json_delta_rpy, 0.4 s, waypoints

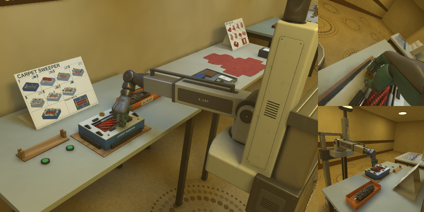R 626 142 88, 0 0 -100, -30 95 0, 22, tips 15 29 122, 24 66 122, 6 66 123, -8 28 65, -17 31 57. Base. Camera -285 1101 912, 52 -71 -48, -78 -62 8

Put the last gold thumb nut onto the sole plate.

{"arm": {"position": {"x": 0.4, "y": -0.6, "z": -2.6}, "grip": 0.07, "thumb": {"thumb_x": 0.9, "thumb_y": 8.7, "thumb_z": -2.8}, "index": {"index_x": -0.5, "index_y": -3.2, "index_z": -0.6}, "middle": {"middle_x": -0.2, "middle_y": -5.8, "middle_z": -2.0}, "ring": {"ring_x": -0.2, "ring_y": 0.1, "ring_z": -1.9}, "little": {"little_x": 0.6, "little_y": 0.1, "little_z": 1.0}}, "base": {"forward": 0.0, "left": -0.2, "turn_left": 0.0}}
